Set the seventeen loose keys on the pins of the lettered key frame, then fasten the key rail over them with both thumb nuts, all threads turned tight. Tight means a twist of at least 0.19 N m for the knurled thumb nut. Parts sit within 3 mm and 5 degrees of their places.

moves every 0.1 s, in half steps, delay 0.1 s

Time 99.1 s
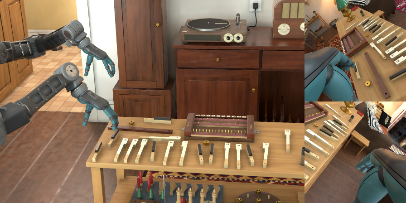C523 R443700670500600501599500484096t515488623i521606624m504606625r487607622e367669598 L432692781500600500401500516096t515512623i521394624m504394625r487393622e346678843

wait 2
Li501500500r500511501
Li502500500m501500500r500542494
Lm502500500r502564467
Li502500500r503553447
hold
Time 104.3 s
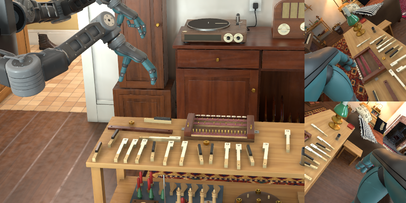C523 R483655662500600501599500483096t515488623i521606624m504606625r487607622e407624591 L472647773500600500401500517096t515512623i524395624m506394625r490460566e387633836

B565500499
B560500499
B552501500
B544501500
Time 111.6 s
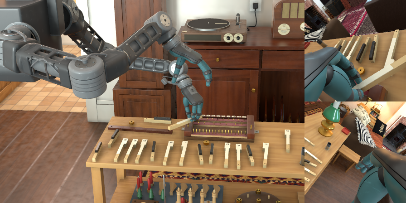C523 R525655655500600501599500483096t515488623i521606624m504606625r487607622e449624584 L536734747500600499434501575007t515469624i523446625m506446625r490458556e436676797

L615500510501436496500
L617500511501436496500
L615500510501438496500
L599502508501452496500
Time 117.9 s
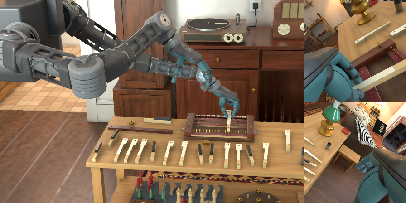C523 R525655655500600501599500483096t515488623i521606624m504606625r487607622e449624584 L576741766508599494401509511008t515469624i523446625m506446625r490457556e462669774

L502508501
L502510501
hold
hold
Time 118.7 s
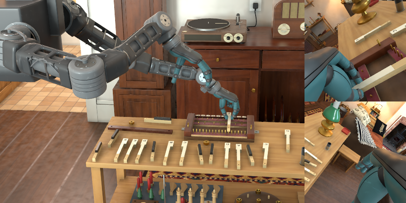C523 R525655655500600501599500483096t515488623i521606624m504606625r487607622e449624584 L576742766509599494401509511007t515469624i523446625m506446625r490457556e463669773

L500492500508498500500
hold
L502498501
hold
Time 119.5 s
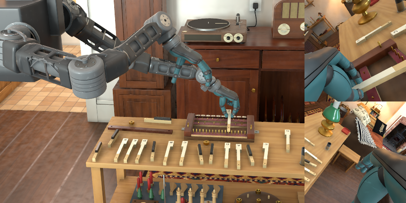C523 R525655655500600501599500483096t515488623i521606624m504606625r487607622e449624584 L576741766508600495401509510008t515469624i523446625m506446625r490457556e462669774

hold
hold
L501500502496498501500
L501500504492498500500
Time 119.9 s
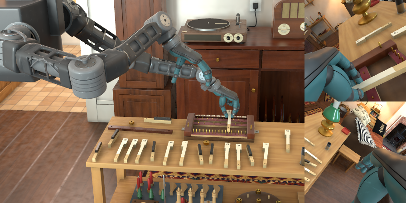C523 R525655655500600501599500483096t515488623i521606624m504606625r487607622e449624584 L576741766508599493401509510008t515468624i524446626m506445626r490457556e462669774

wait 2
L499500502
hold
L499500502498500499500
L499500504496500499500
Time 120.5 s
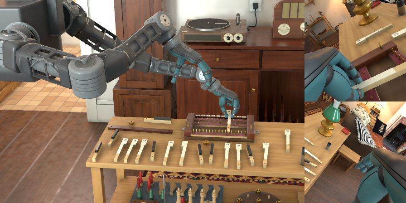C523 R525655655500600501599500483096t515488623i521606624m504606625r487607622e449624584 L576741766508599490401509509008t515468624i524446626m506445626r490457556e462669774

L499502504494498498500
L499504504
L499508502498500499500
L502510501
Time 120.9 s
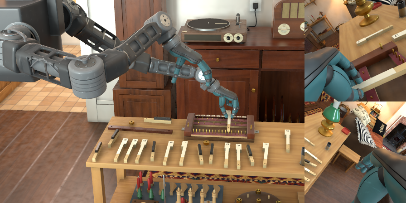C523 R525655655500600501599500483096t515488623i521606624m504606625r487607622e449624584 L576741766509599487401510508008t515468624i524446626m506445626r490457556e462669774

L502510501
L500506500
hold
Lm500508496
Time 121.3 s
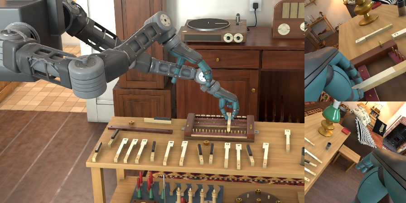C523 R525655655500600501599500483096t515488623i521606624m504606625r487607622e449624584 L576743766509599487401511508008t515468624i524446626m506445626r490457556e463669773

hold
hold
L500492500
L500486500
L500484500502500499500
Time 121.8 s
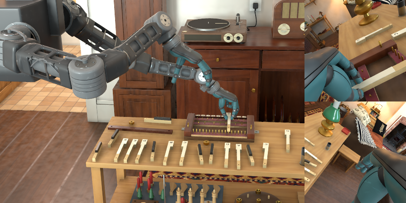C523 R525655655500600501599500483096t515488623i521606624m504606625r487607622e449624584 L576743766509599487401510508007t515468624i524446626m506445626r490457556e463669773

L501488498505500497500
L501492496507500498500
L499496496507500498500
L501498496504500499500
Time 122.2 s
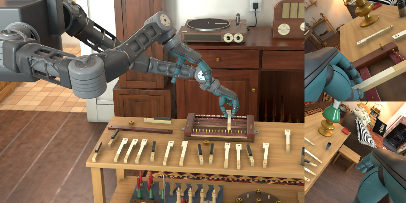C523 R525655655500600501599500483096t515488623i521606624m504606625r487607622e449624584 L576740766511599490401511509007t515468624i524446626m506445626r490457556e461670775

hold
hold
hold
L499502502499502502500
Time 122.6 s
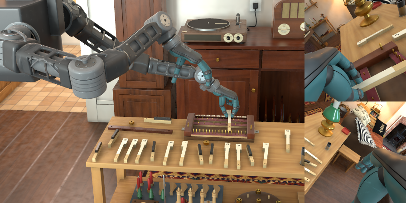C523 R525655655500600501599500483096t515488623i521606624m504606625r487607622e449624584 L576740766511599492401512509007t515468624i524446626m506445626r490457556e460670775

L499506502499504504500
L502508501
L500510500
L500512500
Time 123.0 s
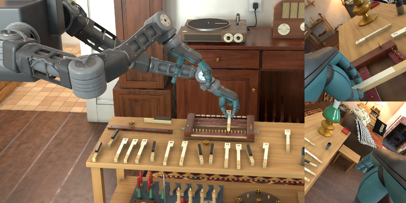C523 R525655655500600501599500483096t515488623i521606624m504606625r487607622e449624584 L576741766509599491401510511007t515468624i524446626m506445626r490457556e462669774

L500512500
hold
L500502500
hold
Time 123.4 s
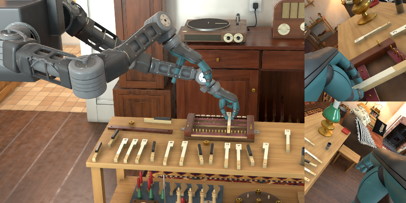C523 R525655655500600501599500483096t515488623i521606624m504606625r487607622e449624584 L576743766509599491401510511007t515468624i524446626m506445626r490457556e463669773

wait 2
L500504500
L500508500
L500510500
L500512500
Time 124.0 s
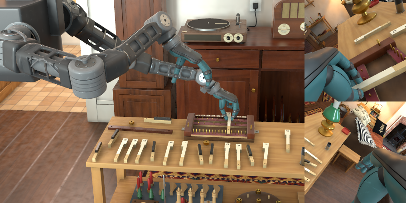C523 R525655655500600501599500483096t515488623i521606624m504606625r487607622e449624584 L576744766509599491401510511007t515468624i524446626m506445626r490457556e463668772

L500510500
L500506500t501490497i499505498m500506497
L500502500t500496499i500502499m500502499
Lt500501500i500499500m500499500
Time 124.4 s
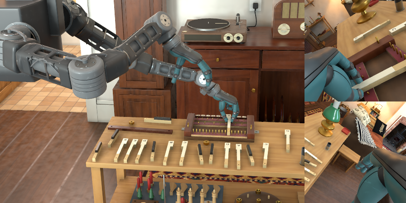C523 R525655655500600501599500483096t515488623i521606624m504606625r487607622e449624584 L576746766509599491401510511008t515468624i524446626m506445626r490457556e464668771

Lt500503500i500496500m500496500
Lt500505500i500495500m500495500
hold
Lt500501500i500494500m500495500r500501503
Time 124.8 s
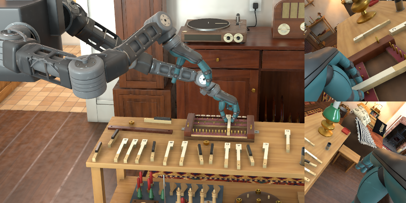C523 R525655655500600501599500483096t515488623i521606624m504606625r487607622e449624584 L576746766509599491401510511014t515472624i524443625m506442626r490457556e464668771

Lt500496500r500502506
Lr500503507
Lr500502506
Lr500500504
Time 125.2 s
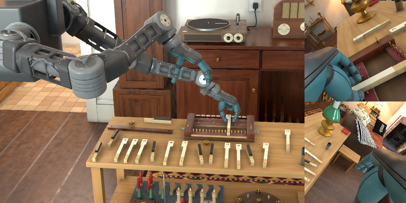C523 R525655655500600501599500483096t515488623i521606624m504606625r487607622e449624584 L576746766509599491401510511018t515471625i524437625m506437626r490459561e464668771

hold
Lr500500501
L500498500
L500482500
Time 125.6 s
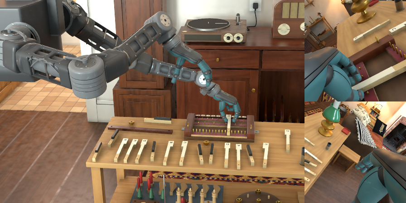C523 R525655655500600501599500483096t515488623i521606624m504606625r487607622e449624584 L576746766509599491401510511018t515470625i524437625m506437626r490460565e464668771

L497462497t500501500i500499500m500498500
L482446483r500500501
L460444464501500502500i500499500
L438462444
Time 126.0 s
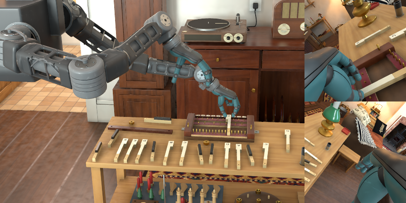C523 R526655655500600501599500483096t515488623i521606624m504606625r487607622e449624584 L573738764509599492401510511020t515471625i524436625m506435626r490460566e459671776

L425482432501502502500
L418496426501502504500
L419498424503502505500
L419500424
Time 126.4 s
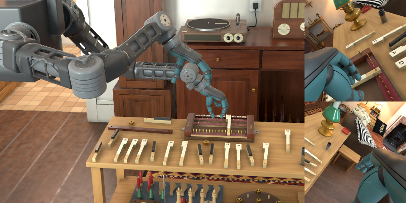C523 R525655655500600501599500483096t515488623i521606624m504606625r487607622e449624584 L558734751507600493401508511020t515471625i524436625m506435626r490460566e445680780

L419500424503502503500e447526498
L418502426503502505500
L420500427503502505500
L420500427
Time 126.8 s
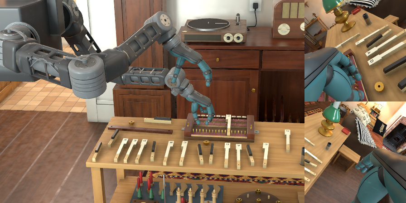C523 R525655655500600501599500483096t515488623i521606624m504606625r487607622e449624584 L541734735505600496401505512020t515471625i524436625m506435626r490460566e434686780

L418500426501502504500
L418500428503502505500
L420500427503502503500
L419502424503502503500
